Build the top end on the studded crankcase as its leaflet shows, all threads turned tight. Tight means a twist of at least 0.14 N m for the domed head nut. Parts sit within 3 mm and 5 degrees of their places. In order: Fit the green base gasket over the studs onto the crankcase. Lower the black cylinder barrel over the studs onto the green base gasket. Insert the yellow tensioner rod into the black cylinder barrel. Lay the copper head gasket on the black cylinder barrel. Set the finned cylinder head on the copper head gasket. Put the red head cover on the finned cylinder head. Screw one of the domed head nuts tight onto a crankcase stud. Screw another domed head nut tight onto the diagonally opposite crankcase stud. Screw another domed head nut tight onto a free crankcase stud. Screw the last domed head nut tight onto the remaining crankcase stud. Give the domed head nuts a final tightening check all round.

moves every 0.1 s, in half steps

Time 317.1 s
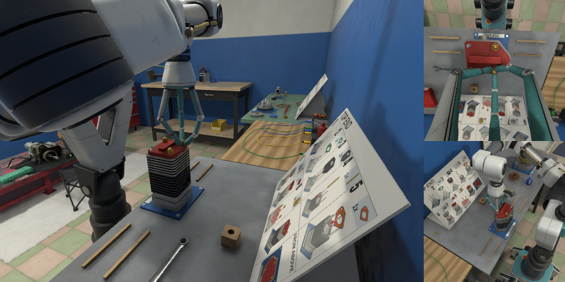C521 R478552386499600500581501558005t500490698i509502698m495505698e466499302

R505498505500568500500t500529487i461483479m534478480e485478492
R505498505498570498500m530478481
R505498505498572498500i461488480m528477483
R505498507500558498500t500527488i462486481m528479482
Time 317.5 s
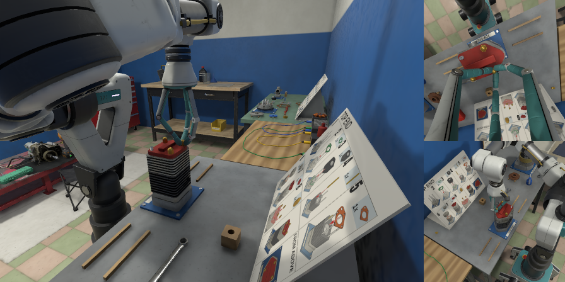C521 R479552386499600499597501523004t500491698i510498698m498506697e464495302

R505498505500536500500t500526489i464487482m528480483
Rt500526489i465488482m526480483
R503498506500504500500t500525489i466489483m525481484
Rt500524490i467490484m523482485
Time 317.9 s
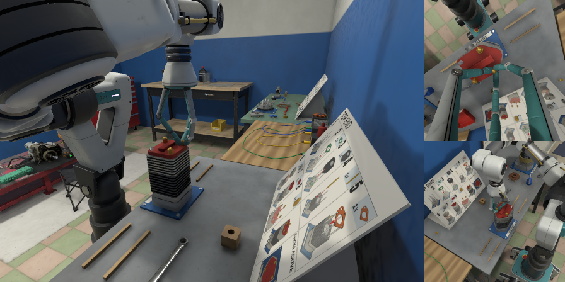C521 R479552386499600499600501508005t500490698i511498698m499506697e463494301

Rm523482486
R505498509500498500500t500520492i471492487m518484488
R505498509500494500500t500518494i474494490m515485491
Rt500516494i476495491m513486492
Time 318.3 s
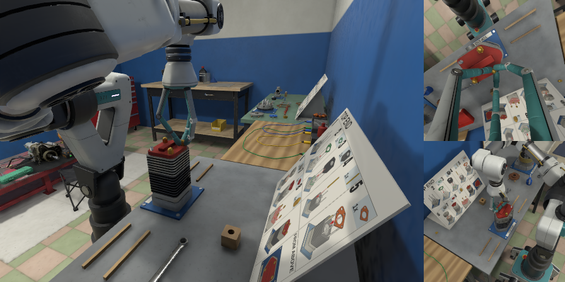C521 R479552386499600499599501510007t500489698i511497698m499506697e463494301

R503498506500496498500t500516494i478497492m511487493
R503498506t500516495i479497493m510487494
Rt500516495i480498493m509487494
Rt500514496i482498494m509489495
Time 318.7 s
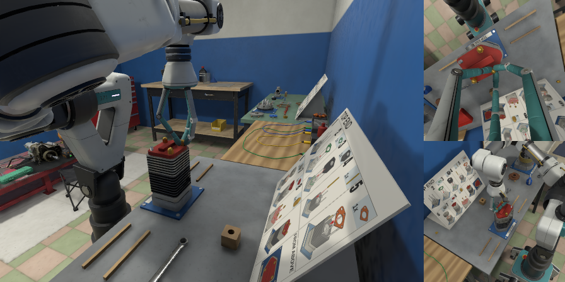C521 R479552386499600500599501512005t500489699i510497698m498505697e463494301

Rt500514495
Rt500514495i482498494m510490495
Ri483498494
R501498504t500507497i491499497m505495497
R498498504t500501500i500499500m500499500
R496496503t500499500i501500500m499500500
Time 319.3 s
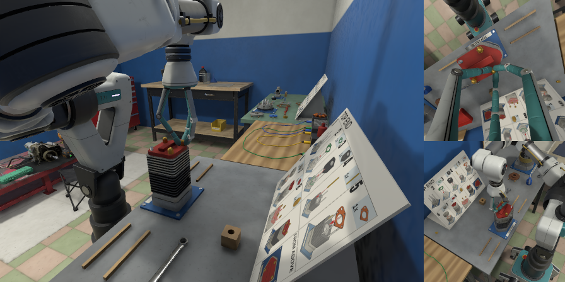C521 R479552386500600500599501511005t500488699i509498698m498505697e463494301

R494492503t500499500i502501500m498501500
R494490503500486500500t500498500i502502500m498501500
R496492503500462500500
R496498501500440502500e506520499
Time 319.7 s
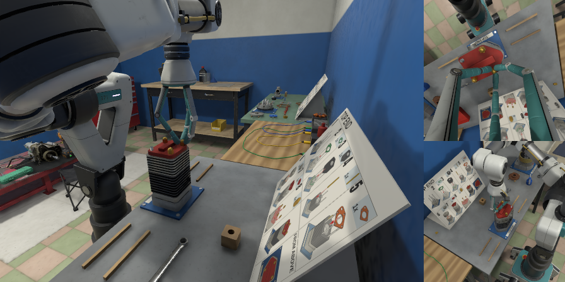C521 R478551386500600500599500516010t500487699i512499698m495507698e463495301

R498504502500428502500t500501500
R498506502500438500500i500499500
R498504504500462500500m502498499
Ri498499499m503498498
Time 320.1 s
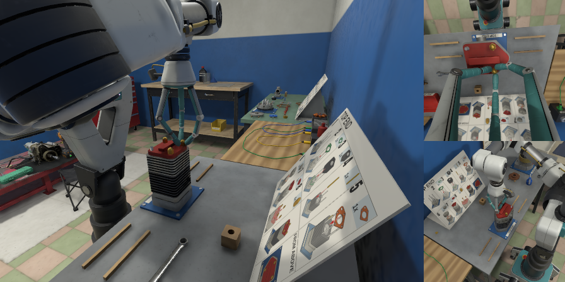C521 R478552386499600500584501555012t500487699i514499699m492508698e465499301

Rm504497498
Ri499501500m502499499
hold
Ri500501500
Rm503499499
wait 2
R500494502500502500500t500499500i501501500m502499499
R500488502500504500500
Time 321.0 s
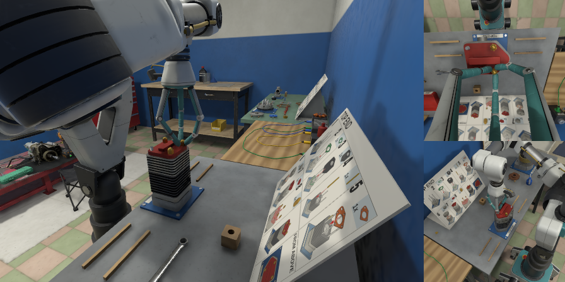C521 R478551386499600500583501556011t500487699i513500698m493507697e465499301

R498484504500508500500
R498482504498512500500t500499500m501500500
R498484504498514500500
R500488502500512500500
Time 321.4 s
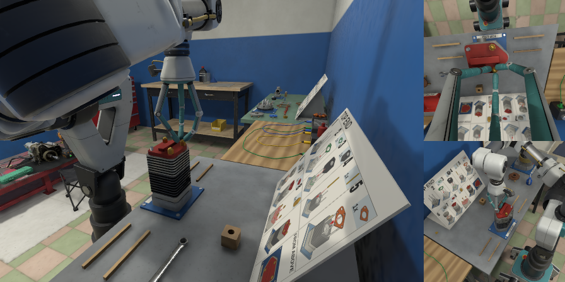C521 R478549386499600499586501550012t500486699i514501698m494507697e465496302

R500492502500508500500t500499500i500504500m495501501
Ri500505501m494501502
Rt500499500i500506501m493501502
hold
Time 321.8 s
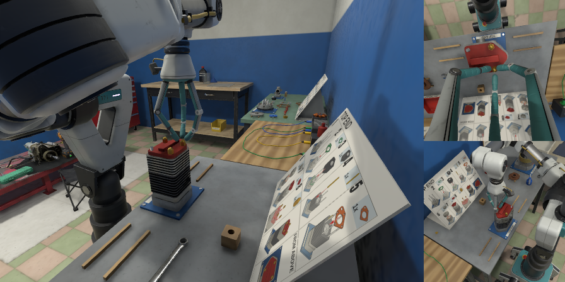C521 R478548386499600499588501547016t500485699i514505699m489508698e464496302

Rt500499501
hold
Ri500501500m499500500
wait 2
R500506504t500503499i498499500m502499500
R500514504t500508498i492496498m508495498
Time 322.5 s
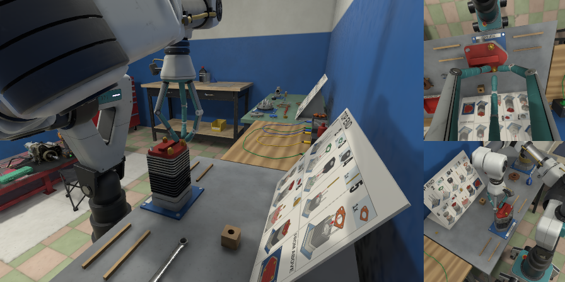C521 R478549386499600499588501547017t500485699i513507699m487508699e465496302

R498518504t500502499i499499500m501499500
R498516502t500499501
Rt500496501
R500504502i502501501
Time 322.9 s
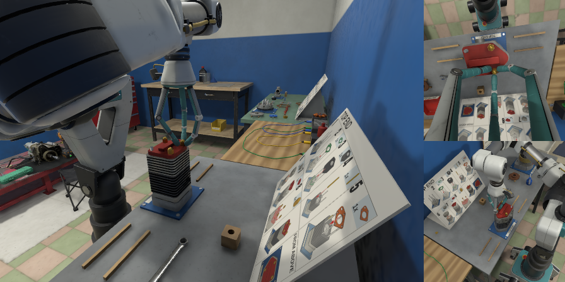C521 R478551386499600499588501547015t500486700i512507699m488507699e465498302

R500500504i501501501
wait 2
Rt500503500i497498500m502499501
Rt500505500i495497500m503498501
Rt500505500m504498500
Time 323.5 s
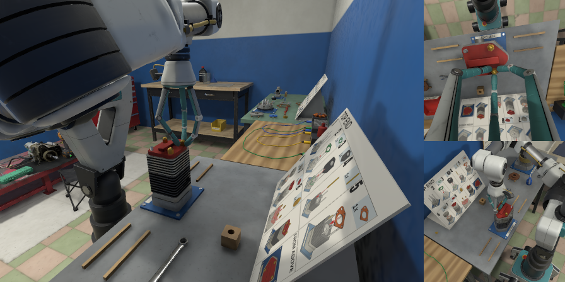C521 R478551386499600499588501547014t500487699i512507700m488507700e465498302

Rt500504499i494497498m505497498
Rt500501500i499499500m502499500
Rt500505498i493496497m507496497
Rt500509497i488493495m512493495
Rt500511496i485492494m514492494
Rt500509497i488493495m512493495
Rt500508497m511494495
R500500504500502500500i489494496m511494496
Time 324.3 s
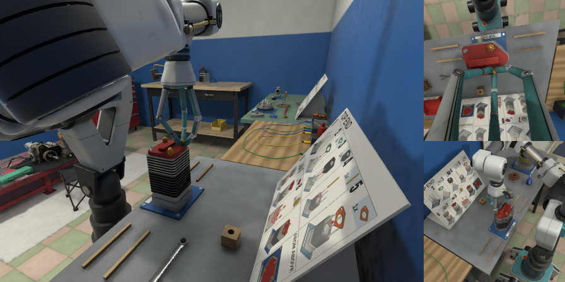C521 R478552386499600499588501547005t500491699i508504699m492505699e465498302

R501500504500510500500m511494496e493492495
R503500504500520500500t500509497i488493495m512493495e493492495
R505498505500534498500t500508498m510494496
R505498505500542498500t500507498i490495496m509495496
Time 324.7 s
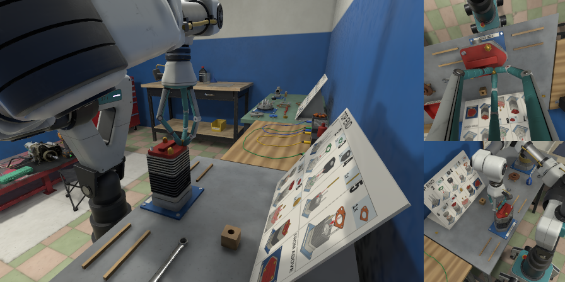C521 R479552386499600500593501537002t500491699i507502699m494503699e464496301

R506498503498550498500t500507498i492497497m507496497
R506500503500554500500t500506498i493500498m503497499
R504500502500556500500t500505499i495501499m501498500
R504500500500552500500t500505499i496500499e485486492
